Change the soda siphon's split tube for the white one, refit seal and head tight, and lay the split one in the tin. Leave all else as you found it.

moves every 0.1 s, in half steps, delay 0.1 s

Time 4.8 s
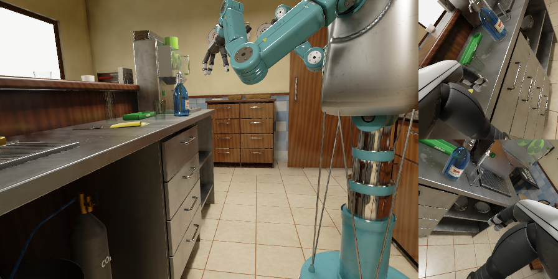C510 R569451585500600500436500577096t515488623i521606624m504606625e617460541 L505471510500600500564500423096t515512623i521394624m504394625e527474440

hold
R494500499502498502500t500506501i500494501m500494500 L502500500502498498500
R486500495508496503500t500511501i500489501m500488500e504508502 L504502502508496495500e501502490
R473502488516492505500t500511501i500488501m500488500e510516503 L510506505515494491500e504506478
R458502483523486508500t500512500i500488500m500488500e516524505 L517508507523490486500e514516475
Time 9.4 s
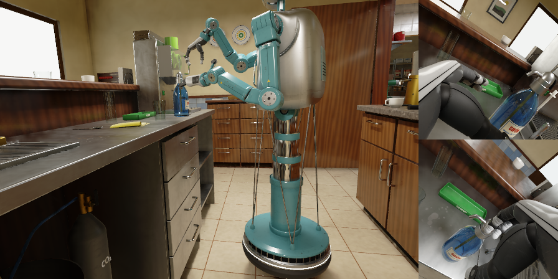C510 R475449619500600500404500528062t515508624i521585626m504585625e545449639 L473482587491525596600500510096t515512623i521394624m504394625e560502509

B539482519
B533485516
B526487514
B519490510
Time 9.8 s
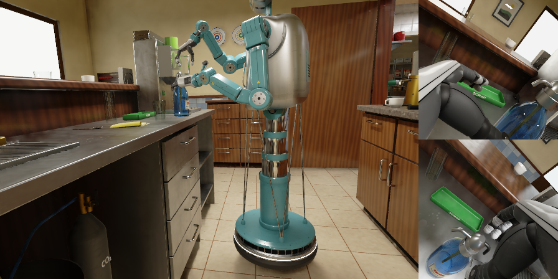C510 R460449627500600500402500522062t515508624i521585626m504585625e527449654 L460482596485525596599500516096t515512623i521394624m504394625e551502525

B513494507
B506497503
hold
hold
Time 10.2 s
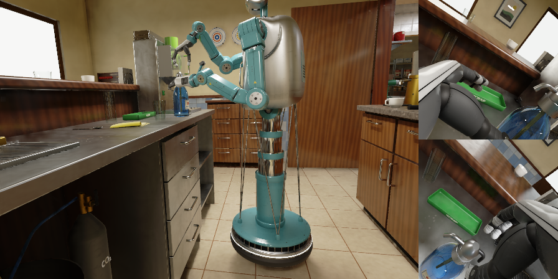C510 R457449628500600500402500521062t515508624i521585626m504585625e524449656 L458482597483525595599500517096t515512623i521394624m504394625e550502528

hold
hold
R492504503t500502500i500499500m500499500 L497510508
R486510505500498500500t500503500e499494512 L497520516e495500492
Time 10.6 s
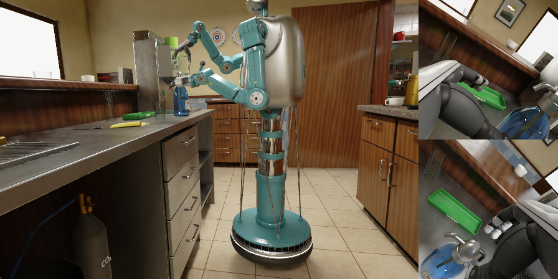C510 R458449628500600500402500521062t515508624i521585626m504585625e524449656 L458482597483525595599500517096t515512623i521394624m504394625e550502527

R481520508500496500500t500509500i500495500m500498500e502494522 L494536527e489498483
R477532508500496500500t500501500i500499500m500499500e504498526 L491548537e483498483
R478546506t500507500i500496500m500497500e507506530 L490556549500502500500e475498490
R484556505500498500500t500497500i500501500m500499500e509510535 L489558559e470502503
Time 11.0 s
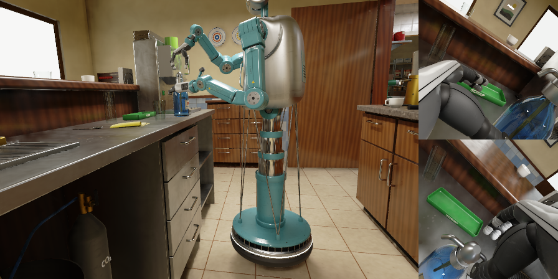C510 R453455630500600500402500519054t515514624i521582626m504583625e524449661 L456492605484525596599500516096t515512623i521394624m504394625e546502525

R492562505i500501500m500499500e511512537 L487550565e476506530
R498562502i500501500e513512537 L488540567e484508552
R500552500e513508531 L490528567
R500540500e508504523 L491520565
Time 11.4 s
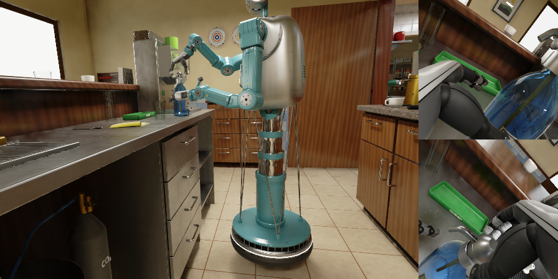C510 R452467631500600501402500518056t515512624i521582626m504582625e526451667 L454500618484525596599500516096t515512623i521394624m504394625e542503531

R500524500e506500518 L493514555
R500514500e503496512 L492512543
L494508527
L497504514
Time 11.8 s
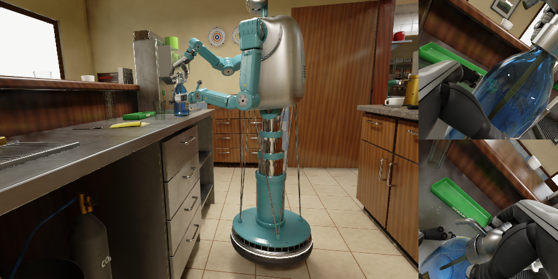C510 R452472631500600500402500518056t515511624i521582626m504582625e527450671 L452503629484525596599500516096t515512623i521394624m504394625e540503543

hold
R500500500 L500500502
hold
Rt500505500i500495500m500495500 Lt500496501i500505501m500505500
hold
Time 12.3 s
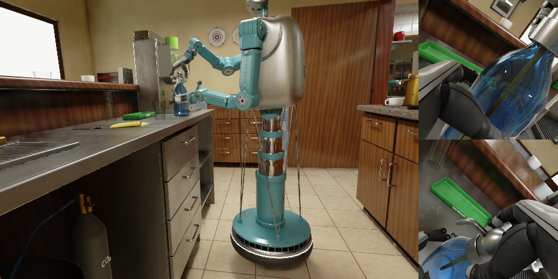C510 R452472631500600500402500518056t515511624i521582626m504582625e527450671 L452503630484525596599500516096t515512623i521394624m504394625e540503544

Rt500505500i500495500m500495500 Li500505501m500505500
Rt500504500i500495500m500495500 Li500506500m500505500
Rt500504500i500495500m500495500 Li500501500m500505500
Rt500504500i500494500m500495500 Lm500501500
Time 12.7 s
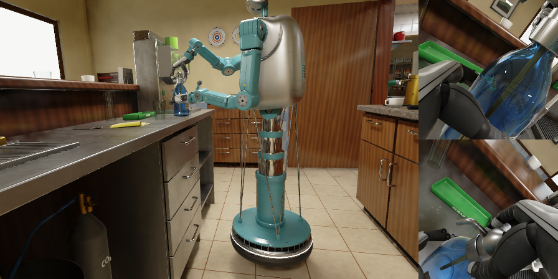C510 R452472631500600500402500518045t515516624i521576626m504576625e527450671 L452503630484525596599500516094t515509624i521400625m504400625e540503544

Rt500499500i500494500m500495500 Lt500485503i500508502m500503501
Ri500499500m500495500 Lt500471503i499518502m500508500
Rt500513498i500492498m500497499 Lt501460501i499525502m500513500
Rt502527494i499484496m500494498
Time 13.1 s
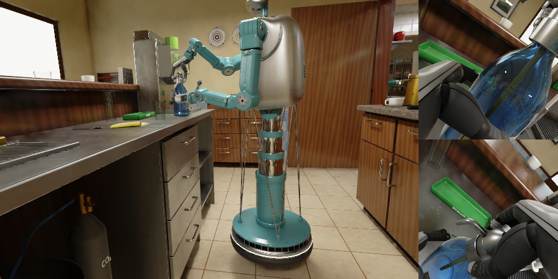C510 R452472630500600500402500518039t515518624i521572626m504572625e527450671 L452503630484525596599500516089t515506625i521402626m504401625e540503544

Rt503535489i499477493m500489496 Li499525501m500513500
Rt503533490
Rt502533489i499476492m501487495
Rm501487496
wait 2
R500500500500486500500
R500500500500472500500
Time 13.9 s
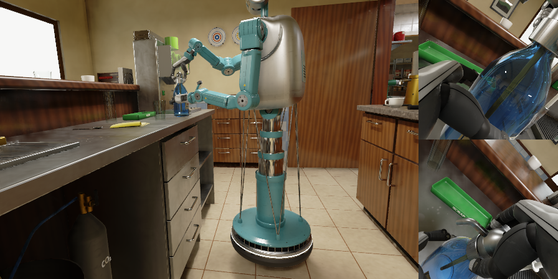C510 R452472630500600500401500517036t516520624i521571625m504571625e528450671 L452503630484525596599500516089t515506625i521402625m504401625e540503544

R500500500498456500500
R500500500500442500500
R500500500500436500500
R500500502500440500500
